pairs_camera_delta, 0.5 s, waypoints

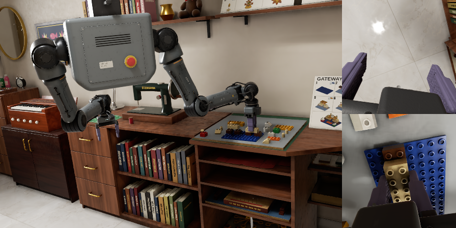R 430 74 1774, 9 97 24, -54 25 -80, 30. L -353 129 1900, 9 96 25, 93 -17 33, 94. Base. Camera 1367, -9 -96 -25

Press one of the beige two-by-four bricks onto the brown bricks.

R: position x=+0 y=-2 z=-1 grip=+15 | L: position x=+0 y=+0 z=+0 | base forward=+0 left=+0 turn_left=+0.0
